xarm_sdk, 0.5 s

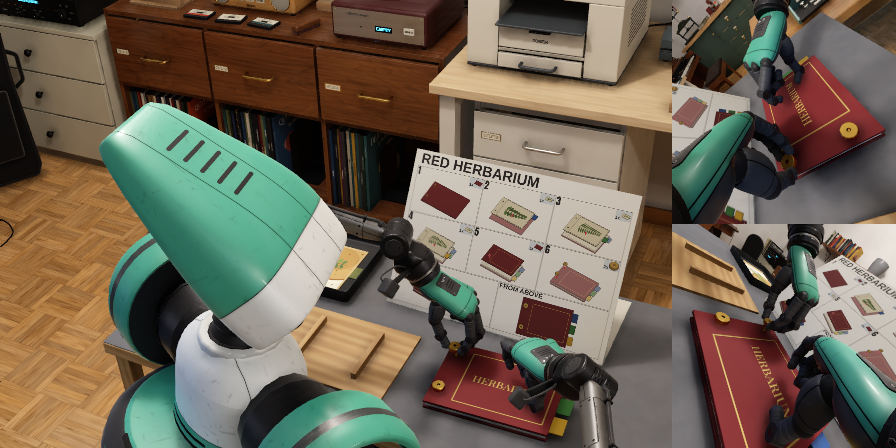R 535 38 29, 7 34 -94, 18 92 34, 33, tips 16 13 109, 16 78 108, 6 44 75, -10 40 66, -22 39 60. L 502 167 44, 0 0 -100, -58 81 0, 14, tips 15 -33 124, 23 -62 125, 6 -61 124, -11 -43 56, -22 -41 51. Base. Camera -260 -784 1131, 41 72 -56, 84 -53 -7
right.set_servo_cartesian([534.7, 38.5, 28.8, 160.0, 0.0, 168.8])
right.set_gripper_position(292)
right.move_thumb(16.3, 12.8, 108.5)
right.move_index(16.0, 77.8, 107.8)
right.move_middle(6.2, 43.7, 74.5)
right.move_ring(-9.6, 40.4, 66.2)
right.move_little(-21.5, 39.1, 59.7)
left.set_servo_cartesian([501.7, 167.1, 44.3, -180.0, 0.0, -144.4])
left.set_gripper_position(122)
left.move_thumb(15.0, -32.9, 123.8)
left.move_index(23.2, -61.9, 125.0)
left.move_middle(5.9, -61.5, 124.1)
left.move_ring(-10.5, -43.1, 56.1)
left.move_little(-22.1, -41.4, 51.1)
base.move(0.0, 0.0, 0.0)

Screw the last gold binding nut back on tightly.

right.set_servo_cartesian([534.0, 36.2, 21.4, 159.7, -0.3, 168.8])
right.set_gripper_position(340)
right.move_thumb(16.5, 6.4, 107.3)
right.move_index(16.0, 77.7, 107.9)
right.move_middle(6.2, 43.7, 74.6)
right.move_ring(-9.6, 40.4, 66.3)
right.move_little(-21.4, 39.1, 59.9)
left.set_servo_cartesian([504.4, 166.0, 38.4, -180.0, 0.0, -144.4])
left.set_gripper_position(0)
left.move_thumb(16.8, -47.0, 118.6)
left.move_index(22.6, -54.5, 123.0)
left.move_middle(6.3, -55.5, 122.1)
left.move_ring(-10.7, -43.4, 56.0)
left.move_little(-21.4, -40.6, 51.9)
